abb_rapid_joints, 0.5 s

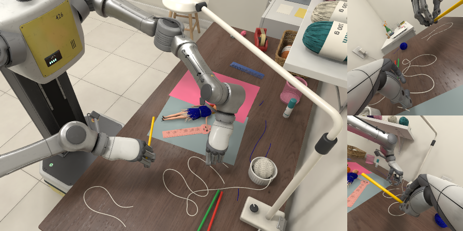R joints 46 72 -63 128 21 -40 82, 620 -186 127, 24 34 -91, 92 23 33, 3, tips 17 41 134, 24 60 135, 7 61 135, -11 56 132. L joints 79 17 -63 45 103 -58 -45, 789 -45 51, 0 -5 -100, -21 98 -5, 9, tips 17 -33 122, 18 -69 124, 7 -47 80, -11 -44 71. Torso joints 606. Camera 904 -530 833, -31 58 -76, 88 48 0
T_ROB_R: MoveAbsJ [46.2,72.3,-62.5,128.2,21.1,-40.5,82.1], vmax, fine, tool0;
T_ROB_R: g_MoveTo 3.0;
T_ROB_R: Set_thumb [17.0,41.2,134.0];
T_ROB_R: Set_index [24.4,60.1,134.9];
T_ROB_R: Set_middle [6.9,60.6,135.2];
T_ROB_R: Set_ring [-11.4,55.6,131.7];
T_ROB_L: MoveAbsJ [79.1,17.2,-63.4,44.8,103.5,-58.3,-45.2], vmax, fine, tool0;
T_ROB_L: g_MoveTo 9.1;
T_ROB_L: Set_thumb [16.7,-32.7,122.2];
T_ROB_L: Set_index [18.0,-69.1,123.9];
T_ROB_L: Set_middle [6.8,-47.0,80.0];
T_ROB_L: Set_ring [-10.7,-43.6,71.3];
Set_torso [606.1];

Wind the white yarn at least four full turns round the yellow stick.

T_ROB_R: g_MoveTo 0.0;
T_ROB_R: Set_thumb [16.5,55.1,129.0];
T_ROB_R: Set_index [23.7,51.6,132.2];
T_ROB_R: Set_middle [6.2,55.1,133.4];
T_ROB_L: MoveAbsJ [80.6,12.3,-60.6,34.0,105.0,-62.1,-54.5], vmax, fine, tool0;
T_ROB_L: g_MoveTo 8.6;
T_ROB_L: Set_thumb [17.0,-33.2,122.2];
T_ROB_L: Set_index [17.9,-69.2,123.7];
T_ROB_L: Set_middle [6.6,-46.9,80.2];
T_ROB_L: Set_ring [-10.7,-43.6,70.6];
